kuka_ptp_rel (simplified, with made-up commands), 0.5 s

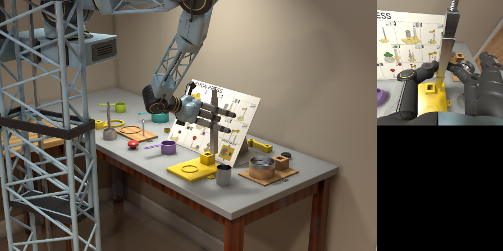R joints 90 77 18 137 -40 -76 49, 399 -389 224, 81 -43 -40, -46 -89 4, 10, tips 0 -13 174, 30 99 175, 0 20 176, -30 99 175. Torso joints 772. Base. Camera -1373 -1223 851, 84 44 -32, 47 -88 1

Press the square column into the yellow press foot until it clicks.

PTP_REL {A1 -0.31, A2 0.43, A3 0.15, A4 0.30, A5 0.40, A6 -0.58, A7 -0.56}
GRIP(0.0)
